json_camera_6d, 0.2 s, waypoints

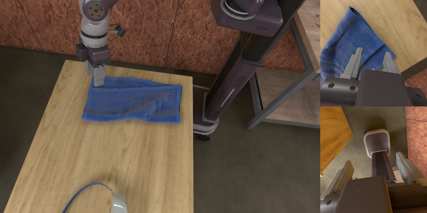R 31 -584 796, -12 50 86, 17 -84 51, 94. L -202 -94 651, -21 66 72, -57 -68 45, 47. Camera 1635, 12 -50 -86
{"right": {"position": [0.031, -0.584, 0.796], "rotation": [-0.978, -0.210, -0.013, 0.174, -0.842, 0.511], "gripper": 0.094}, "left": {"position": [-0.202, -0.094, 0.651], "rotation": [-0.791, 0.321, -0.521, -0.574, -0.683, 0.451], "gripper": 0.047}}

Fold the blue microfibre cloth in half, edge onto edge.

{"right": {"position": [0.031, -0.583, 0.795], "rotation": [-0.978, -0.210, -0.013, 0.174, -0.842, 0.511], "gripper": 0.094}, "left": {"position": [-0.249, -0.083, 0.652], "rotation": [-0.642, 0.469, -0.607, -0.738, -0.593, 0.323], "gripper": 0.047}}
